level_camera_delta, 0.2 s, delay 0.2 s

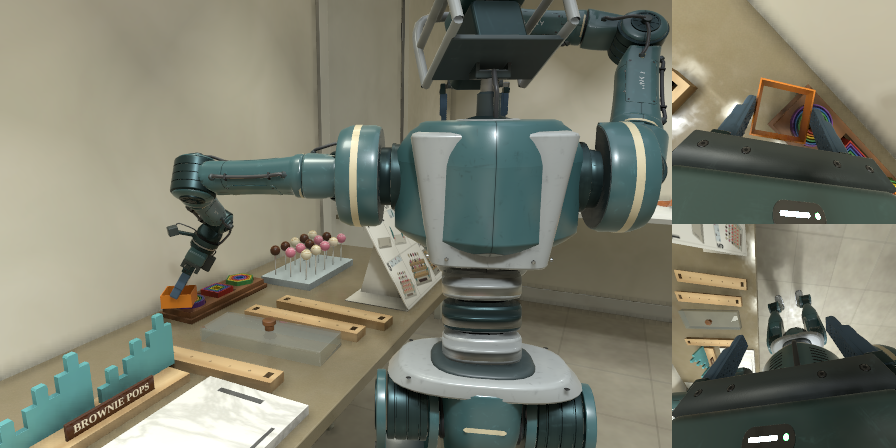R 292 25 1108, 0 100 0, 98 0 -17, 110. L -410 431 1238, -52 85 -5, -9 0 100, 75. Base. Camera 527, 0 21 98, 100 2 0

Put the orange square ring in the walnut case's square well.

R500500500 L529499580500535500496 B500500500
